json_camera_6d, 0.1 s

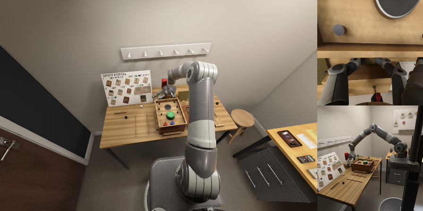R 77 -53 1042, -12 65 75, -98 4 -19, 26, tips 0 -26 176, 30 125 156, 0 24 178, -30 125 156. Base. Head -5 50. Camera 823, 0 -64 -77
{"arm": {"position": [0.077, -0.053, 1.042], "rotation": [0.154, 0.761, -0.630, -0.981, 0.041, -0.191], "gripper": 0.026, "thumb": [0.000, -0.026, 0.176], "index": [0.030, 0.125, 0.156], "middle": [0.000, 0.024, 0.178], "ring": [-0.030, 0.125, 0.156]}, "base": [0.000, 0.000, 0.000], "head": [-0.093, 0.881]}

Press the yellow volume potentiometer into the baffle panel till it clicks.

{"arm": {"position": [0.077, -0.047, 1.050], "rotation": [0.154, 0.762, -0.629, -0.981, 0.041, -0.190], "gripper": 0.027, "thumb": [0.000, -0.026, 0.176], "index": [0.030, 0.125, 0.156], "middle": [0.000, 0.024, 0.178], "ring": [-0.030, 0.125, 0.156]}, "base": [0.000, 0.000, 0.000], "head": [-0.094, 0.881]}
